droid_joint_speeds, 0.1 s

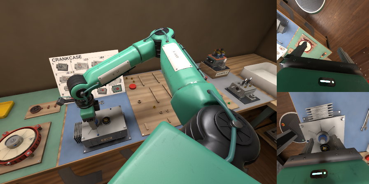R joints 101 44 -109 120 -89 76 16, 486 -171 111, 0 0 -100, 86 -52 0, 68. L joints 151 55 -124 108 126 -99 46, 465 316 428, 0 0 -100, 0 100 0, 110. Torso joints 630. Base. Head -49 42. Camera 110 -62 597, 49 -56 -68, -75 -66 0

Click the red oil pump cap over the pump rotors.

[0.06, 0.04, 0.04, 0.02, 0.07, 0.05, -0.03, 0.38, 0.00, 0.00, 0.00, 0.00, 0.00, 0.00, 0.00, 0.00, 0.000, 0.000, 0.000, 0.00, 0.00, 0.00]
